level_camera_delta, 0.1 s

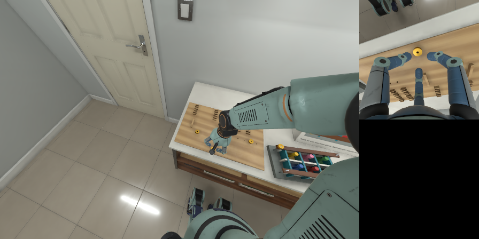R 187 605 226, 1 100 1, -41 0 91, 39, tips 0 -27 146, 24 14 147, -24 13 146. Base. Head 19 58. Camera 1473, 0 84 54, 100 0 0

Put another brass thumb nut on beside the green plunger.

R500515500500500501501t500499500i500501499m499500500 B500500500
